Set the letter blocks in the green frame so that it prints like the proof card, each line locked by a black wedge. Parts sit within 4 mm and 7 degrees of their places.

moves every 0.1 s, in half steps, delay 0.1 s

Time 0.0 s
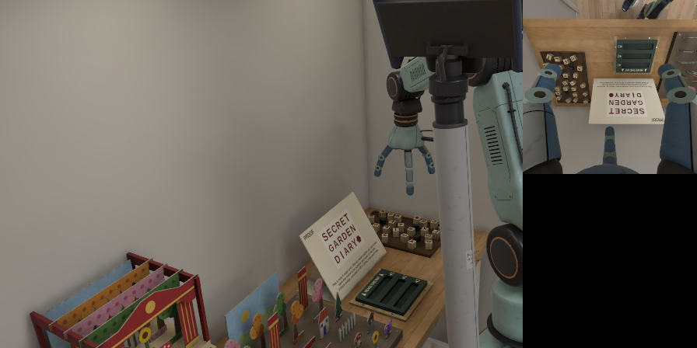C523 R575659600500600500408500461142t500418647i571541647m429541647e596565521

hold
R500504512500512500500
R499510529500530500500
R497518549500550500500
R498526565500566500500
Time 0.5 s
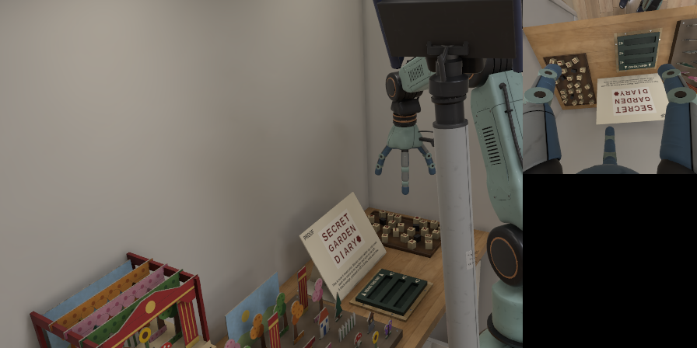C523 R575661605501600500402500482142t500418647i571541647m429541647e595567527

R500532575500576500500
R498538581501582502500
R496544585501586502500
R496548585500588500500
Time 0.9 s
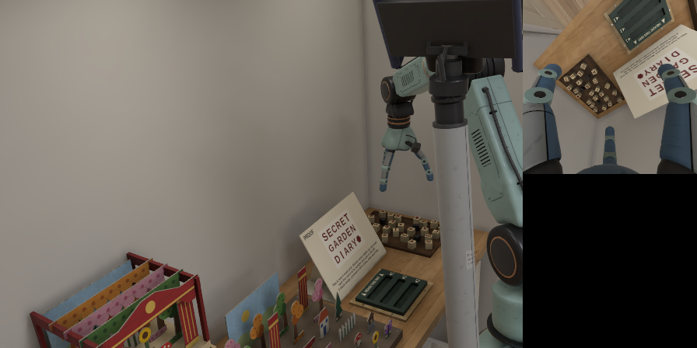C523 R575669622500600499409500541142t500418647i571541647m429541647e592577543

R497550579502584499500
R499550574503576501500
R498540558503560501500
R498528539503540501500
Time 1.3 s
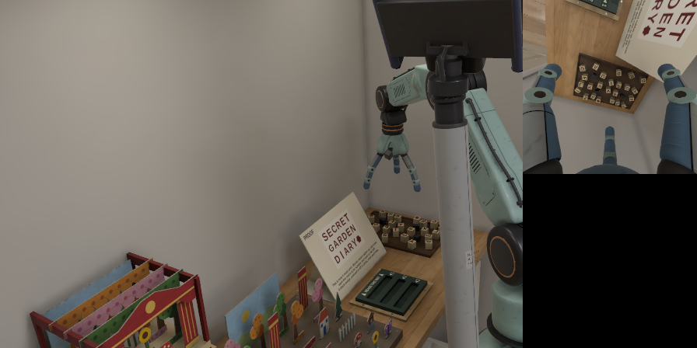C523 R574679638500600499444501583142t500418647i571541647m429541647e590591557

R499516522503522501500
R501506509501510502500
hold
R500500500
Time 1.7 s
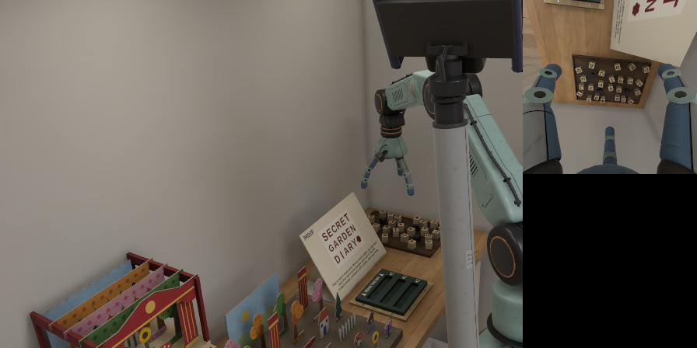C523 R574681641499600500453500589142t500418647i571541647m429541647e590593559

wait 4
R499500498
R496500498 B501499500
R495500496 B501497500
R495500496 B502496500
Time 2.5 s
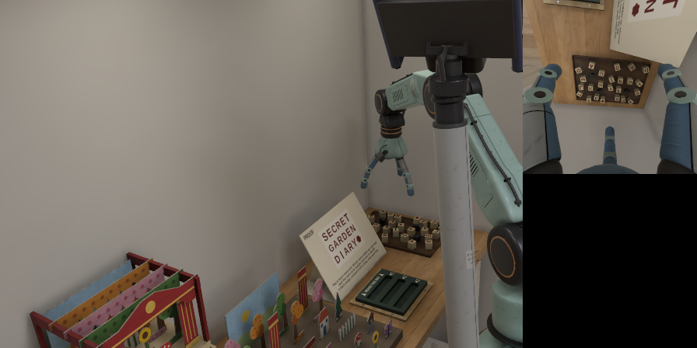C523 R574681641499600500453500588142t500418647i571541647m429541647e590593559

R496500493 B502496500
R492500491 B502495500
R490500487 B503494500
R491500489 B504493500
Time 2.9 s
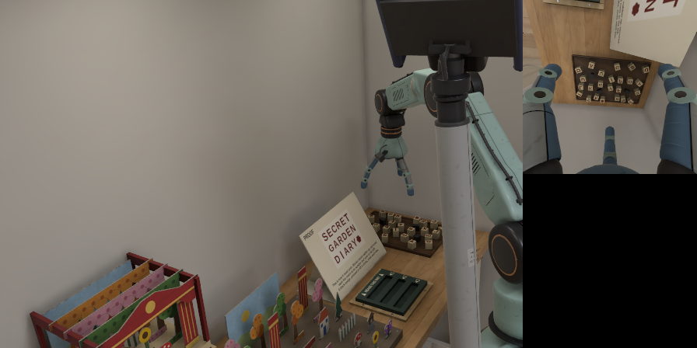C523 R574681641500600500453500588142t500418647i571541647m429541647e591592559

R491500489 B504492500
R487502487 B504492500
R487500482 B505491500
R486498481 B505490500
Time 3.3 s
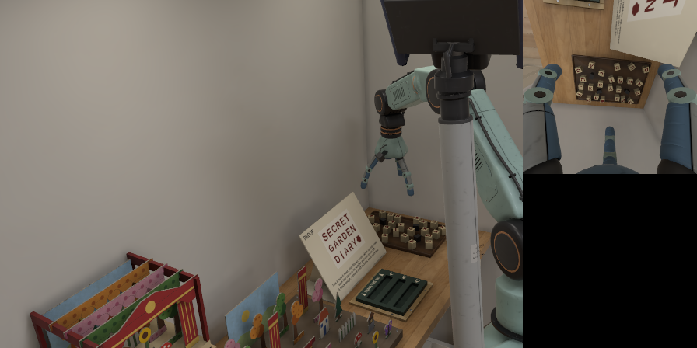C523 R574681641499600500453500588142t500418647i571541647m429541647e593590561

R485500483 B505489500
R484500482 B505489500
R483500480 B506488500
R482500478 B506488500
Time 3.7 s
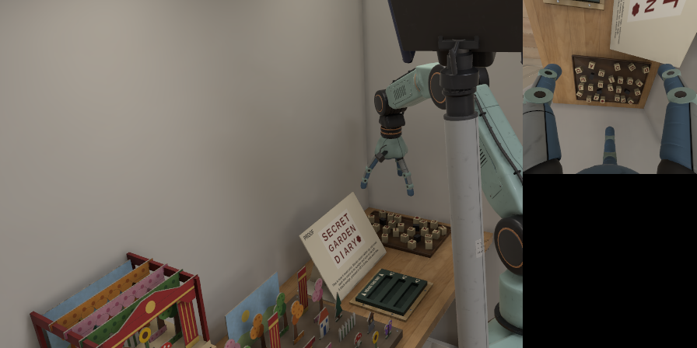C523 R574681641499600500453499588142t500418647i571541647m429541647e595587562

R479500478 B507487500
R481500477 B507487500
R481500477 B507486500
R480500475 B507485500
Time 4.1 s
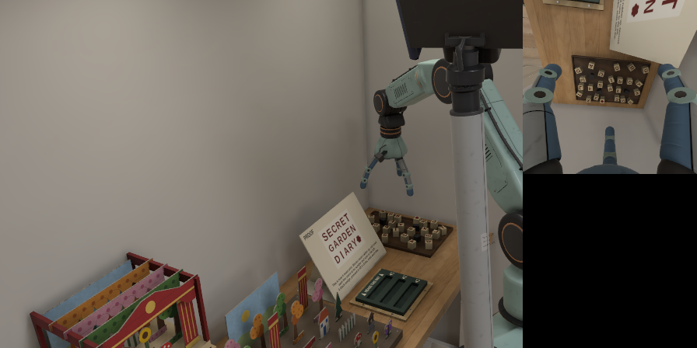C523 R574681641499600500453499588142t500418647i571541647m429541647e598585564

R478500476 B507485500
R478500476 B508485500
R477500474 B508485500
R479500473 B508485500
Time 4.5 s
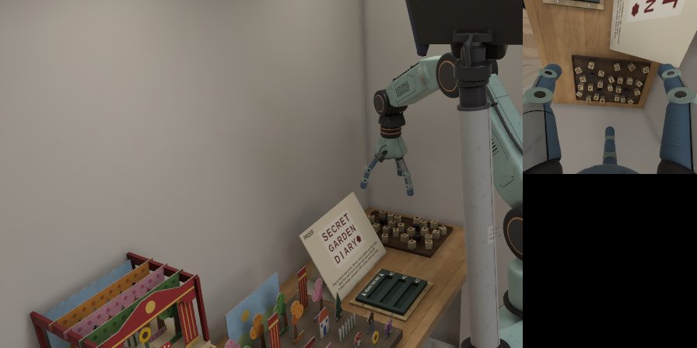C523 R574681641499600500453499588142t500418647i571541647m429541647e601582566

R479500473 B507485500
R479500473 B507484500
R477500474 B508484500
R477500474 B508485500
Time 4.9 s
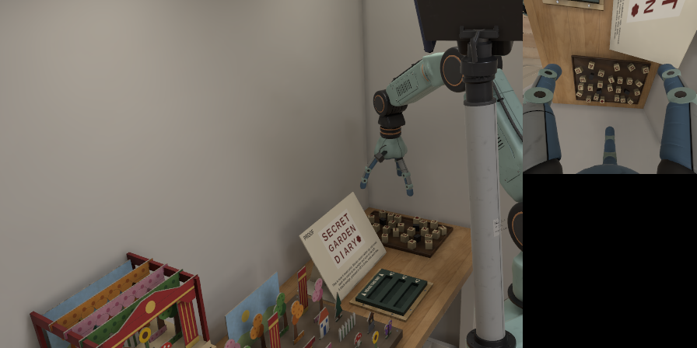C523 R574681641500600500453499588142t500418647i571541647m429541647e604580569

R477500474 B508485500
R479500473 B508485500
R479498473 B508485500
R480500475 B507485500
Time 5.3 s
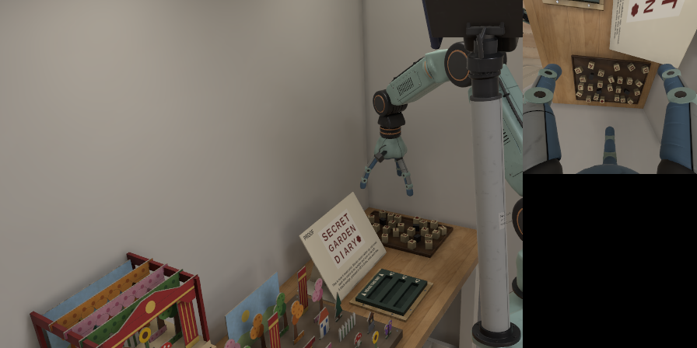C523 R573681641500600500453499588142t500418647i571541647m429541647e608578571

R479500478 B507486500
R478500476 B507486500
R481500477 B507486500
R482500478 B506487500
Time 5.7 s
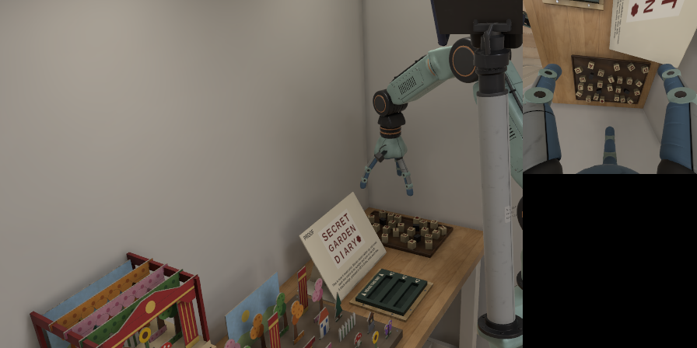C523 R573681641500600500453499588142t500418647i571541647m429541647e611577574

R482500478 B506488501
R482500478 B506488501
R483500480 B506488500
R486500485 B505489499
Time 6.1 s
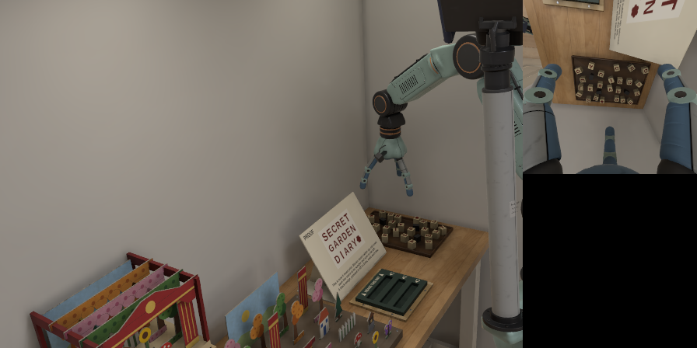C523 R573681641500600500453499588142t500418647i571541647m429541647e613576576

R485500483 B505490500
R487500482 B505491500
R489500486 B504492500
R488500488 B504493500
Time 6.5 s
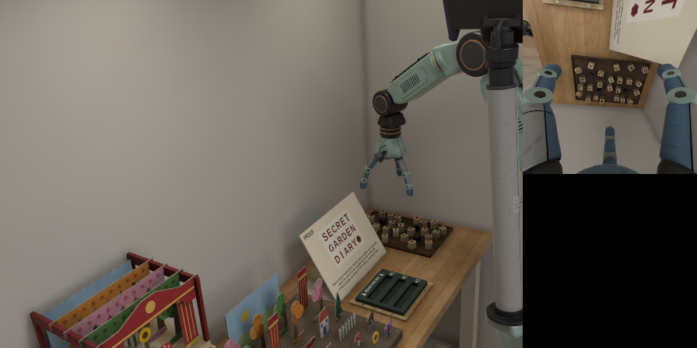C523 R573681641499600500453499588142t500418647i571541647m429541647e616575578

R490500487 B503493500
R491500489 B503494500
R493500493 B503495500
R494500494 B502496500
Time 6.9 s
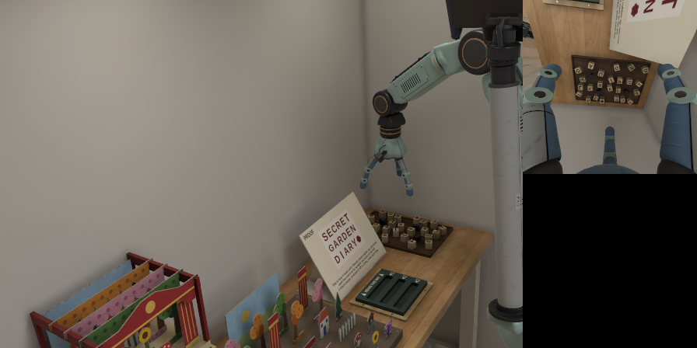C523 R573681641499600500453499588142t500418647i571541647m429541647e617575579

R494500494 B502497500
R497498495 B501498500
R498500497 B501498500
hold
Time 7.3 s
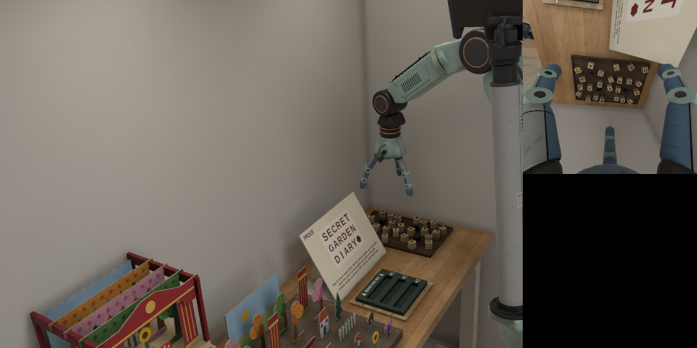C523 R573681641499600500453500588142t500418647i571541647m429541647e617575580

hold
hold
R500502500498500501500
R501514502493502504500
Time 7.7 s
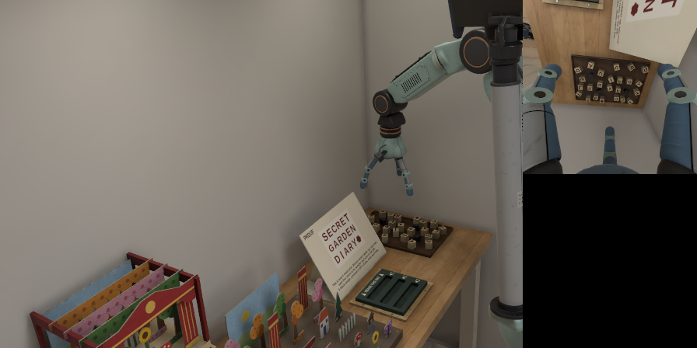C523 R573681641499600500453500588142t500418647i571541647m429541647e618575580

R503532505486504508500
R504552510477508516500
R503564512470510521500
R504556510474508516500
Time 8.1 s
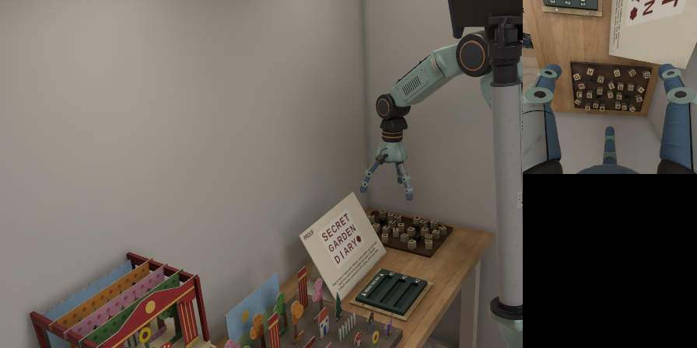C523 R574689642491599488457507590142t500418647i571541647m429541647e617581589

R501540506483506511500
R501520502491502505500
R500508500498500504500
hold
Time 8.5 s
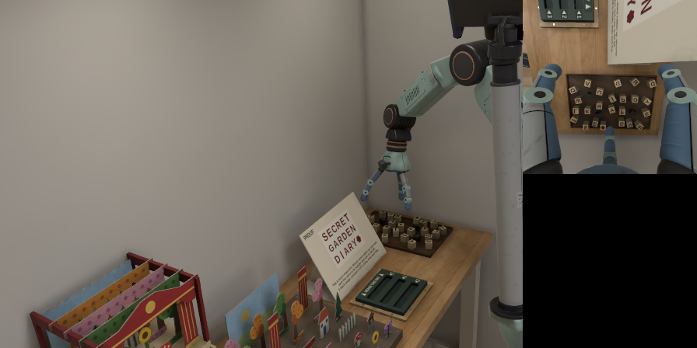C523 R574697643483596477459515590142t500418647i571541647m429541647e617586595

hold
hold
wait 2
R522508510500518493500t500512500i490494500m510494500
R549518522502536485500
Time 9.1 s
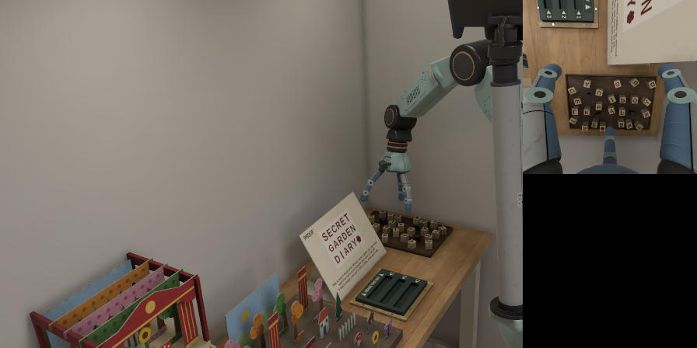C523 R574697643483596477460514591142t500419647i570541647m430541647e617586595

R571530531505554481500t500510499i491495499m509495499
R584542537507566477500t500507499i491495499m509495499
R592552542509574476500t500506500i490495500m510495500
R593558544511574479500t500506500i489494500m511494500
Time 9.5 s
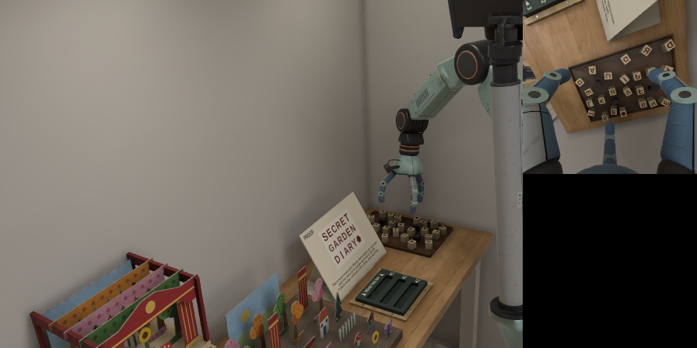C523 R590705650490599486503514599116t500433646i557533646m443533646e622587598

R588560540513570483500t500506500i489494500m511494500
R577556533512560485500t500507500i490494500m510494500
R554542523510544489500t500508500i490494500m510494500
R533530515507528493500t500508500i490494500m510494500
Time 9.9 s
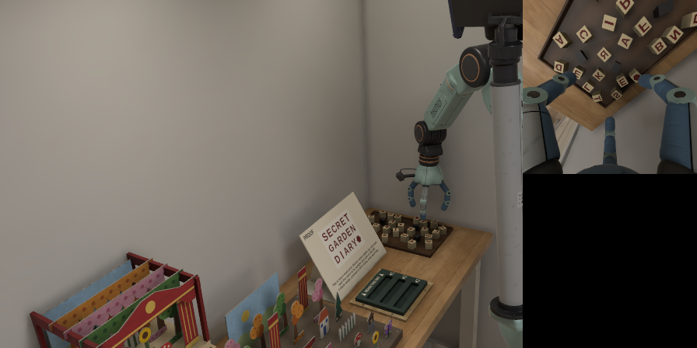C523 R608717658497600497551504586091t500441647i544526647m456526647e626591603

R517514508504514495500t500509500i490494500m510494500
R507506503t500509500i490494500m510494500
Rt500511500i490494500m510494500
Rt500512500i490494500m510494500
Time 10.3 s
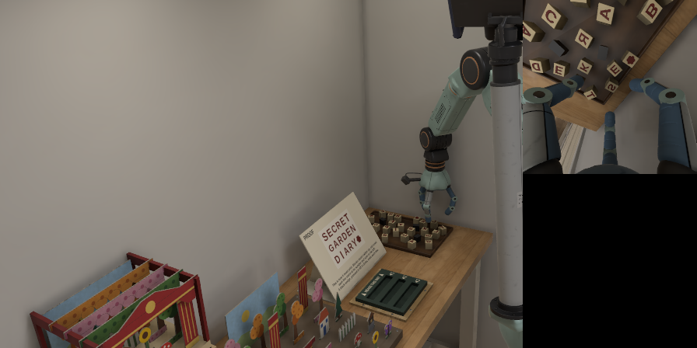C523 R612720660500600500559500581065t500452647i532519647m468519647e626592604

Rt500512500i490494500m510494500
Rt500512500i490494500m510494500
Rt500512500i495497500m505497500
Rt500512500i496498500m504498500
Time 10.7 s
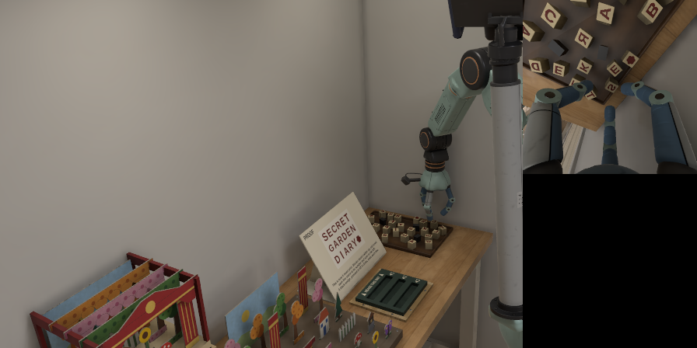C523 R612720660500600500558500581037t500468647i521512647m479512647e626592604

Rt500502499i495497498m505497498
Rt500508497i486492494m514492494
Rt500503499i496498498m504498498
Rt500512497i490494495m510494495
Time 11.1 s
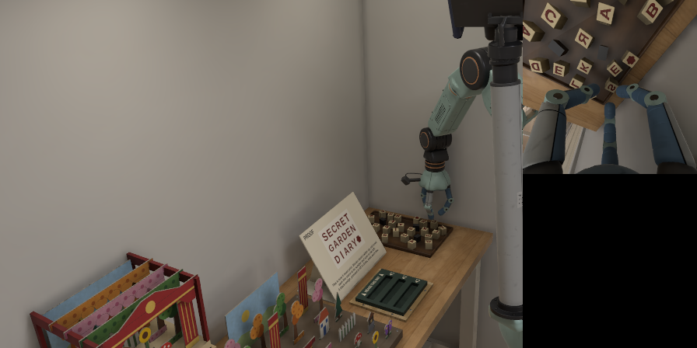C523 R612720660500600500558500581017t500477645i512507644m488507644e626592604

Rt500500502i507504503m493504503
Rt500501500i500500501m500500501
Rt500496502i509505504m491505504
hold
